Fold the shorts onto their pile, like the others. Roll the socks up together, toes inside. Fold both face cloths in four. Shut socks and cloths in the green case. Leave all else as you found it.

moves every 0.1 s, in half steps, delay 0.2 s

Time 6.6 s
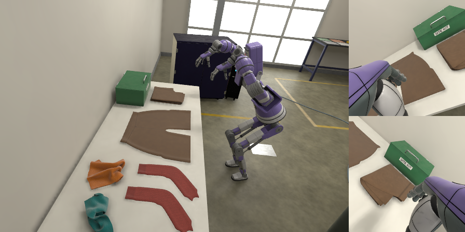C532 R583671746500600500401500486096t515488623i521606624m504606625r487607622e667642792 L600656642500600500599500514096t515512623i521394624m504394625r487393622e650646587

hold
R500500500500496500500 L499502494500498500500
R502500500500488500500 L499502484500494502500
R503500497500478500500 L498504472498488502500
R503498497500470500500 L498506462497484503500
R503498497500466500500 L499508455497482503500
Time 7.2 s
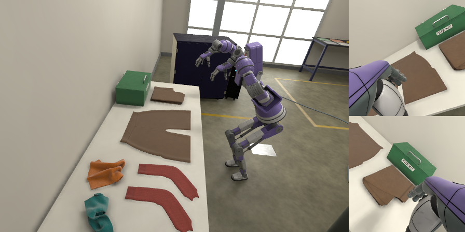C532 R584671746500600500402500480096t515488623i521606624m504606625r487607622e667643792 L600656640499600500599501517096t515512623i521394624m504394625r487393622e650647586

R505498497500464500500 L499508455499482504500
R505498497500466500500 L497506456499482504500
R505500497500466500500 L497506456497482503500
R503500497500466500500 L498508453497480503500
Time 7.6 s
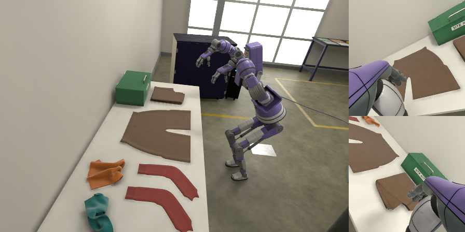C532 R584670746500600500410500457096t515488623i521606624m504606625r487607622e665647794 L599657631497600498596504529096t515512623i521394624m504394625r487393622e653649582

R503500497500466500500 L497508456497482503500
R505498497500464498500 L497508456499482504500e519504484
R505498497500464498500 L497506456499482504500
R503498497500466500500 L499506455497482505500
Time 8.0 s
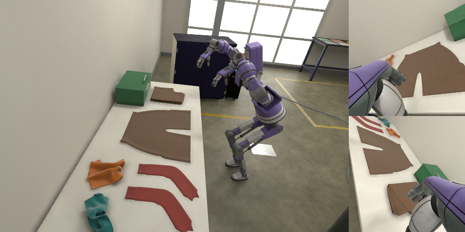C532 R585670745500600500424500435096t515488623i521606624m504606625r487607622e663650795 L599659622495600496591506542096t515512623i521394624m504394625r487393622e655651578

R503498497500466500500 L499506455497480503500
R505500497500466500500 L497508456497480503500
R505500497500464500500 L497508456497482503500
R503498497500464500500 L498508453499482504500
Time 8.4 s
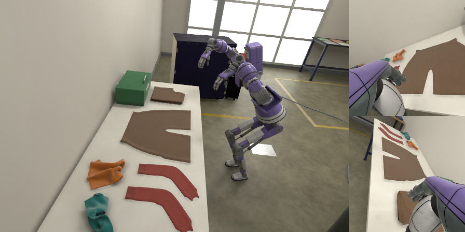C532 R586670744500600500442500418096t515488623i521606624m504606625r487607622e659651795 L598660612493600493584509554096t515512623i521394624m504394625r487393622e659652575

R503498497500466500500 L497506456499482504500e517504486
R505500497500466498500 L496508454497482505500e516500490
R505500497500466498500 L497506456497482503500e516500490
R503500497500466500500 L497508456497482503500e514504491
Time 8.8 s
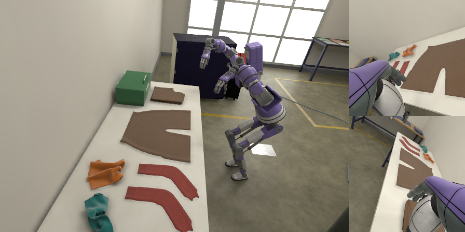C532 R587670744500600500465500406096t515488623i521606624m504606625r487607622e656650793 L597662603491599491576512564096t515512623i521394624m504394625r487393622e662654572

R503498495500466500500 L497506456499480504500e514502491
R505500497500468500500 L498506460499482504500e512504491
R505498497500470500500 L498504464497484503500e511502494
R503500497500476500500 L498506472497488503500
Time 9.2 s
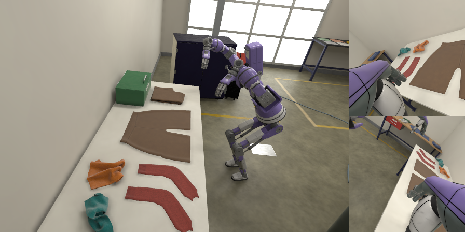C532 R589669743500600500492500400096t515488623i521606624m504606625r487607622e651649790 L597663592490599488565515575096t515512623i521394624m504394625r487393622e666654570

R500500500500484500500 L499504478498492502500
R500500500502490500500 L499502486500496500500
L501500494500498500500
L500500500
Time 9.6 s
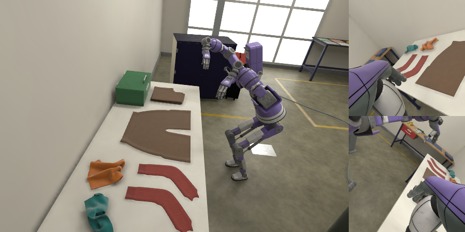C532 R589669743500600499505500400096t515488623i521606624m504606625r487607622e648649788 L597664587490598486560517578096t515512623i521394624m504394625r487393622e667655569

hold
hold
R502496500 L500496500
R502484500e502488502 L500486500e502484502
R502470500e502474500 L502470502e504470501
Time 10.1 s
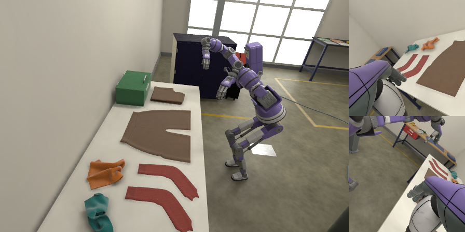C532 R589669743500600500506500400096t515488623i521606624m504606625r487607622e648648787 L597664587490598486559517579096t515512623i521394624m504394625r487393622e667655569

R502460500e502462500 L502458502e505460503
R500452500e501456496 L502450500e501458504
R500440500498500500500e500450492 L500440500500500502500e499452506
R500446500e503452493 L500448500e501456506
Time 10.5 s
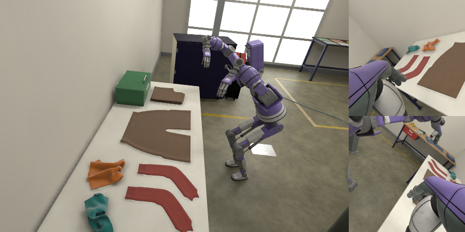C532 R590664743500600500506500400096t515488623i521606624m504606625r487607622e648643787 L597658587490598486559517579096t515512623i521394624m504394625r487393622e667650570

R500456500e503456495 L500456500e501460504
R500460500e501458496 L500458500e501460504
R500456500e501458496 L500456500e501460504
R500456500e501460496 L500458500e501460504
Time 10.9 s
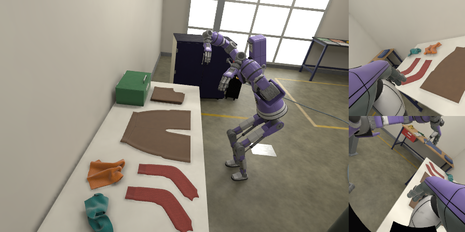C532 R590652743500600499506499400096t515488623i521606624m504606625r487607622e648633786 L597647587489598486559518579096t515512623i521394624m504394625r487393622e667641571

R500458500e501460496 L500458500e501460504
R500460500e502458498 L500460500e501462504
R500458500e501456496 L500456500e499460504
R498456500e501456496 L500458500e499460504
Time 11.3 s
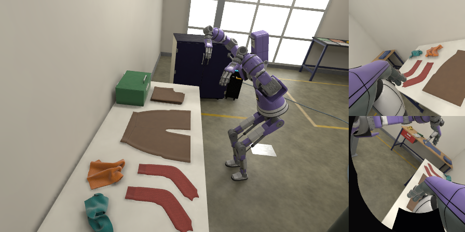C532 R590643743500600499506499400096t515488623i521606624m504606625r487607622e648625785 L597638587489598486559518579096t515512623i521394624m504394625r487393622e668632571

R498458500e501456496 L498458500e499458504
R498466500e502460500 L498466500e500462502
R498478498e502468502 L498478500e502468500
Re500484502 L498494498500500498500
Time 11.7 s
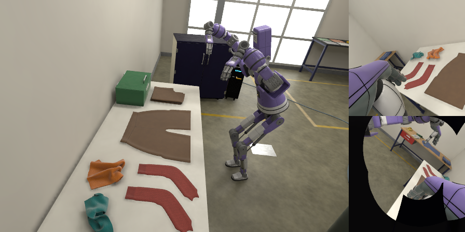C532 R589634743500600499506499400096t515488623i521606624m504606625r487607622e649616784 L597629587489598486559518579096t515512623i521394624m504394625r487393622e667624572

hold
hold
R500498500500500500500
R500498500
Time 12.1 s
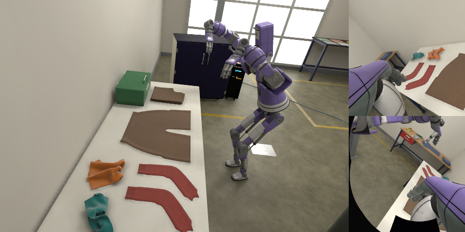C532 R589632743500600500506500400096t515488623i521606624m504606625r487607622e649612784 L596627587490599486559517579096t515512623i521394624m504394625r487393622e668620572

L500500500
L497514503500502500500
L491532504502506498500
L485554505503512497500
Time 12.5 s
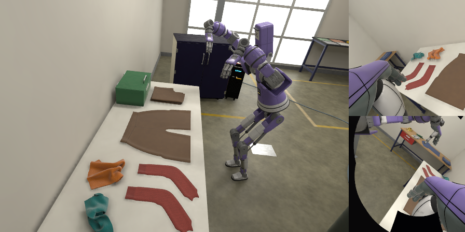C532 R589632743500600500506500400096t515488623i521606624m504606625r487607622e649612784 L597627587490599486559517579096t515512623i521394624m504394625r487393622e668620572

L481570506503514495500
L479578507505516495500
L477576509505516495500
L479576508505516495500e504528489
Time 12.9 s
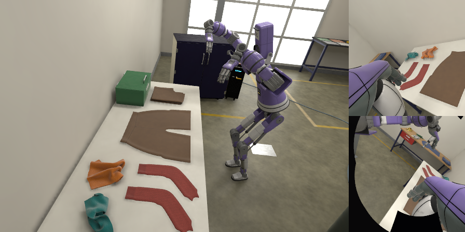C532 R589632743500600500506500400096t515488623i521606624m504606625r487607622e649612784 L594637588491599488565515575096t515512623i521394624m504394625r487393622e668625570

L479578508503516497500e506528489
L477580507505516497500e506530489
L477576507505514497500
L479576507505514495500
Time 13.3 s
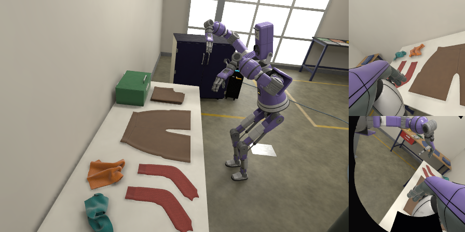C532 R589632743500600500506500400096t515488623i521606624m504606625r487607622e649611784 L589654590494599492574510567096t515512623i521394624m504394625r487393622e668632567

L479578508503516495500
L479576507503516495500
L477578507505516495500
L479568507505514497500
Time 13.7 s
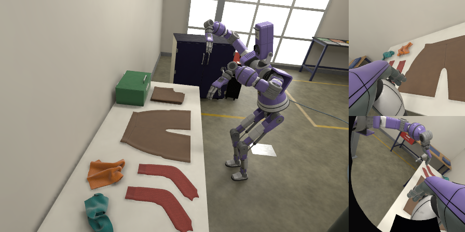C532 R589632743500600500506500400096t515488623i521606624m504606625r487607622e649611784 L585670592496600496581505559096t515512623i521394624m504394625r487393622e668639566

L483562508503512497500e494518501
L487548505502510500500e498508500
L491534504502506500500e498508500
L497518503
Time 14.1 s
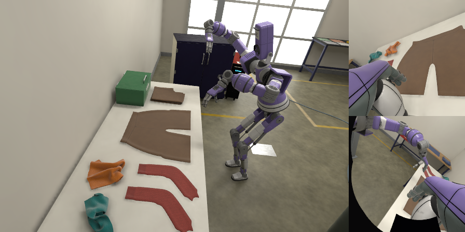C532 R589632743500600500506500400096t515488623i521606624m504606625r487607622e649611784 L581685594500600499587501550096t515512623i521394624m504394625r487393622e667644566

hold
hold
hold
hold
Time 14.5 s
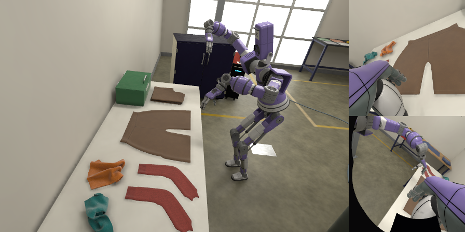C532 R589632743500600500506500400096t515488623i521606624m504606625r487607622e649611784 L579689594500600500588500548096t515512623i521394624m504394625r487393622e666645566

R501500504502502500500
R502502510502506500500
R505502522502510500500
R507504533504514499500
R512508545505520497500
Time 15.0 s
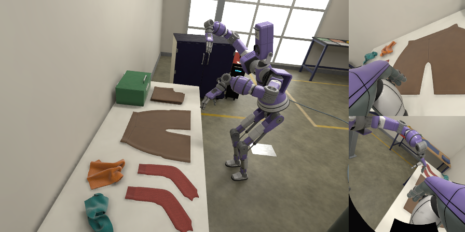C532 R589632744500600501503501400096t515488623i521606624m504606625r487607622e649611785 L579689594500600500588500548096t515512623i521394624m504394625r487393622e666645566

R514512554505526497500
R517516562505532497500
R521522569505536497500e545524538 L500500500
R521530571503538495500e549530539
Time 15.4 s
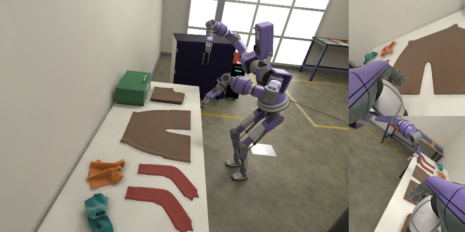C532 R592634754502600504487504401096t515488623i521606624m504606625r487607622e654614789 L579689594500600500588500548096t515512623i521394624m504394625r487393622e666645566

R524538573503542493500e549540539
R523548569500544492500e547552539
R521558561498544492500e545562538
R517566550494544493500e538572535
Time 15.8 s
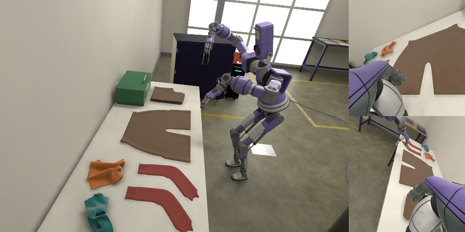C532 R597641769508600505459507409096t515488623i521606624m504606625r487607622e664620798 L579689594500600500588500548096t515512623i521394624m504394625r487393622e666645566

R511574532492542491500e531582528
R502580512490538490500e519592521
R492586490488534490500e502598512
R482592463485530489500
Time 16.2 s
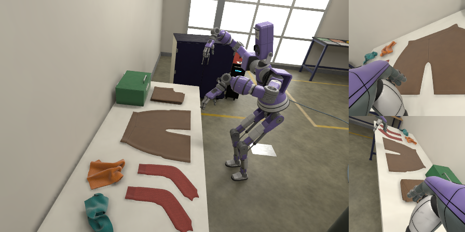C532 R600658777515599495431506428096t515488623i521606624m504606625r487607622e672641806 L580689594500600500588500548096t515512623i521394624m504394625r487393622e666645566

R475600430481524486500e469610488 Le500504500
R470596396480516482500e448616474
R465590354478506482500e426614459
R469570333483498485500
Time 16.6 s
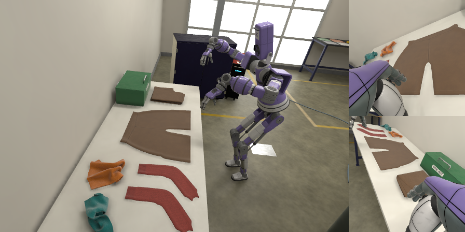C532 R597674768521596481420506440096t515488623i521606624m504606625r487607622e671655806 L580689594500600500588500548096t515512623i521394624m504394625r487393622e666645566

R479548314485494489500
R490526298491490494500e407554426
R505506290494484499500e403532418
R524490295497482503500e406512414
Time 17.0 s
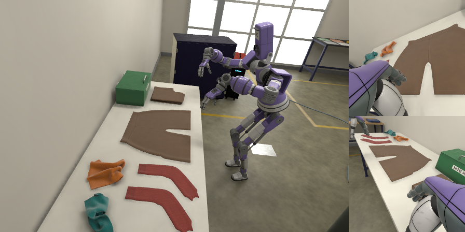C532 R591688731532590471422508438096t515488623i521606624m504606625r487607622e654675795 L579689594500600500588500548096t515512623i521394624m504394625r487393622e666646566

R542482295499480506500e406500405
R561474313501478512500e416482405
R576474326503478516500e422468404 L500500500
R588478346506478517500e431454404
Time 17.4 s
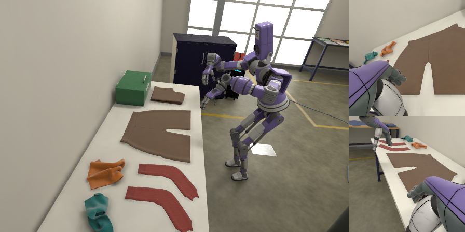C532 R598686688533591476431506427096t515488623i521606624m504606625r487607622e633679776 L579689594500600500588500548096t515512623i521394624m504394625r487393622e666646566

R594486366506478519500e441450406
R597492387506480519500e455446412
R595500408506480519500e466442415
R589506428508482519500e474440424
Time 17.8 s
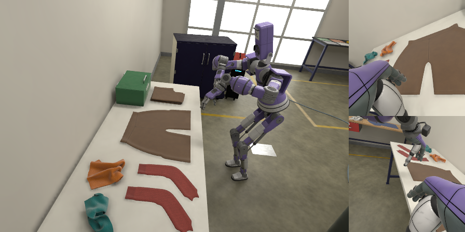C532 R616682658524596485444501417096t515488623i521606624m504606625r487607622e618670756 L579689594500600500588500548096t515512623i521394624m504394625r487393622e666646566

R581514446508484519500e481444430
R573518460508486517500e489448437
R563522470507486515500e493450448
R551520479507488513500e497456456
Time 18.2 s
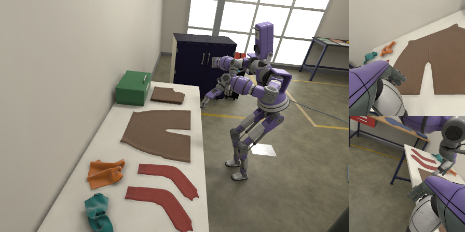C532 R633684644512599494455500411096t515488623i521606624m504606625r487607622e612658739 L579689594500600500588500548096t515512623i521394624m504394625r487393622e666646566

R538518488504492511500e500468463
R531516491504494509500e500476471
R522512495504494507500e500482482
R510506500e502492489
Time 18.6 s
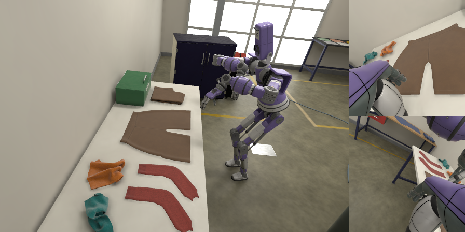C532 R643688640502600499461500408096t515488623i521606624m504606625r487607622e612649729 L579689594500600500588500548096t515512623i521394624m504394625r487393622e666646566

R504502499e500496498
R500500500
hold
hold
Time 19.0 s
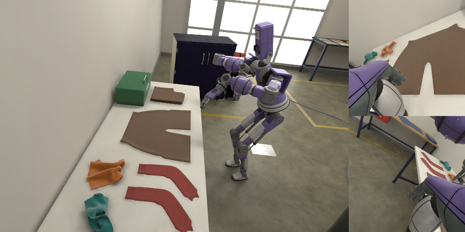C532 R645689640500600500463500407096t515488623i521606624m504606625r487607622e612646726 L579689594500600500588500548096t515512623i521394624m504394625r487393622e666646566

hold
B501502499
B501504498
B502506496
B502508495
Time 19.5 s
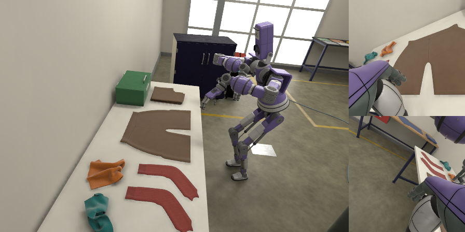C532 R645689640500600500463500407096t515488623i521606624m504606625r487607622e612646726 L579689594500600500588500548096t515512623i521394624m504394625r487393622e666646566

B503510494
B503512493
B504513492
B505515491
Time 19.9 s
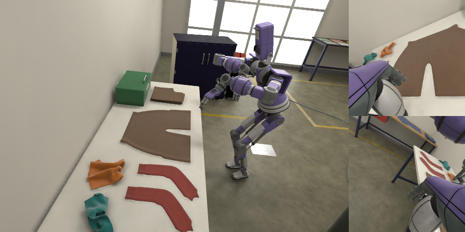C532 R644689637500600500462500408096t515488623i521606624m504606625r487607622e612646724 L577689592500600500589500546096t515512623i521394624m504394625r487393622e664646563

B506517490
B506520488
B506521487
B507523486
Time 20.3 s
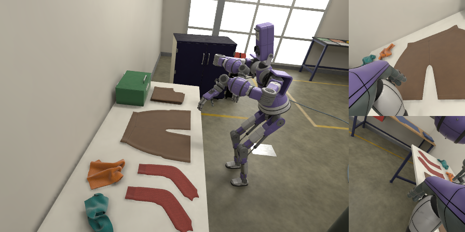C532 R641689632500600500459500409096t515488623i521606624m504606625r487607622e612646720 L574689589500600500590500544096t515512623i521394624m504394625r487393622e660646558

B508524486
B509526484
B509528483
B509529483
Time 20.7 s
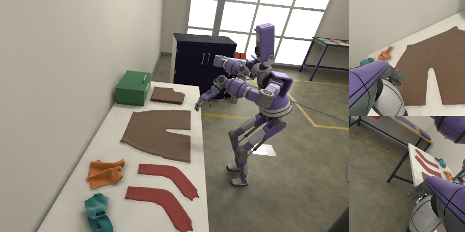C532 R638689625500600500455500411096t515488623i521606624m504606625r487607622e612646714 L568689585500600500592500540096t515512623i521394624m504394625r487393622e653646551

B509531482
B510532481
B511533480
B511534479
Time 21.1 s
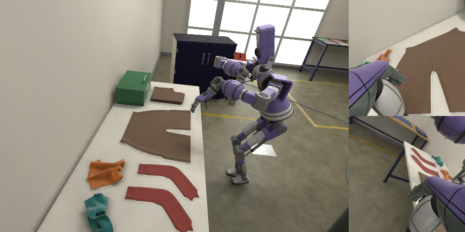C532 R633689616500600500451500413096t515488623i521606624m504606625r487607622e611646707 L561689580500600500594500535096t515512623i521394624m504394625r487393622e644646542

B511535479
B512537478
B512537478
B512539477
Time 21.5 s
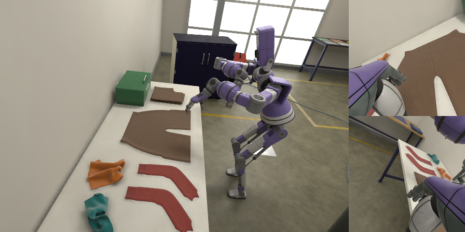C532 R626689606500600500446500416096t515488623i521606624m504606625r487607622e610646698 L552689574500600500596500530096t515512623i521394624m504394625r487393622e633646531

B513539476
B513540476
B513541475
B513542475
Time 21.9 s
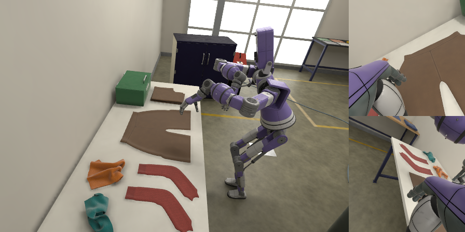C532 R616689594500600500439500420096t515488623i521606624m504606625r487607622e608646686 L541689568500600500597500522096t515512623i521394624m504394625r487393622e617646518

B514542475
B514541475
B514542474
B513542475
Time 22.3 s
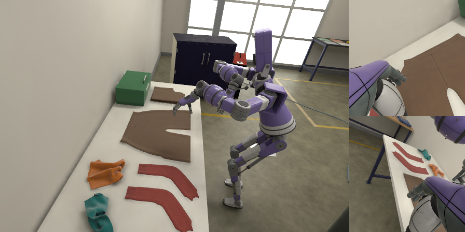C532 R608689585500600500434500425096t515488623i521606624m504606625r487607622e605646679 L531689563500600500599500516096t515512623i521394624m504394625r487393622e605646510

B513543475
B513542475
B514542474
B514542474
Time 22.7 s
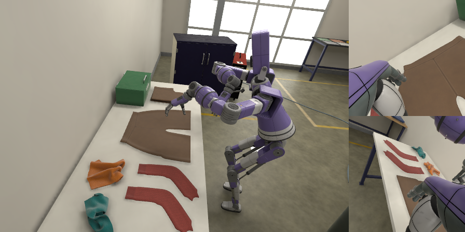C532 R598689575500600500429500430096t515488623i521606624m504606625r487607622e602646668 L519689559500600500600500509096t515512623i521394624m504394625r487393622e589646500

B514541476
B513541476
B513541475
B513540475
